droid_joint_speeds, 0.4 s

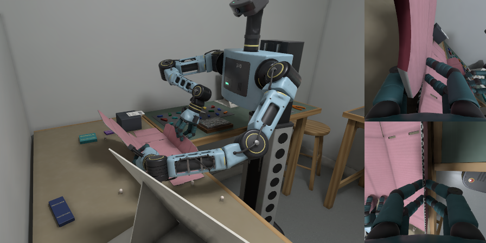R joints 81 24 -106 130 45 -87 -75, 359 -23 55, 44 5 -90, -89 -10 -44, 0, tips 19 -6 130, 19 6 129, -19 6 129, -19 -6 131. L joints 38 24 -30 57 109 -77 43, 559 87 57, 4 -95 -30, -71 -24 66, 0, tips 19 7 130, 19 -6 131, -19 -8 129, -19 5 129. Torso joints 671. Base. Camera 690 895 521, -32 -87 -37, -94 34 1

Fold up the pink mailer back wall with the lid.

[-0.12, -0.26, -0.49, 0.13, -0.95, -0.45, 0.50, 1.00, 0.000, 0.001, -0.003, 0.000, 0.000, 0.000, 0.000, 0.002, 0.003, 0.000, 0.002, -0.003, -0.33, 0.17, 0.11, 0.57, 0.02, 0.19, -0.80, 1.00, 0.000, 0.000, 0.000, 0.000, 0.000, 0.000, 0.000, 0.000, 0.000, 0.000, 0.000, 0.000, -0.002, 0.000, 0.000, 0.000]
